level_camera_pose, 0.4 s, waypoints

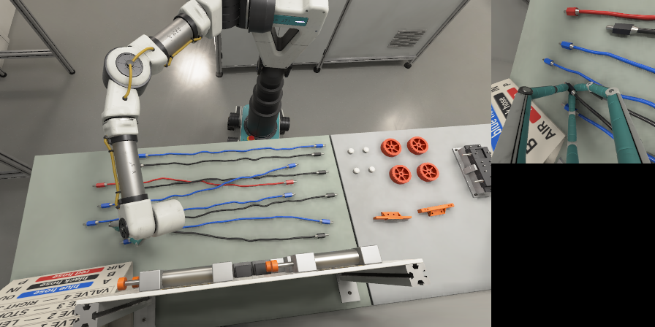R -332 892 123, -61 79 1, 79 61 -3, 11, tips 0 -18 199, 11 2 199, -7 1 198. Base. Camera 904, 6 93 37, 100 -6 0
R417723281439579501579561497011t500500500i500500500m500500500 B500500500

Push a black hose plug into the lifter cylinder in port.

R416720281438579501579562498006t500518494i476493491m521493491
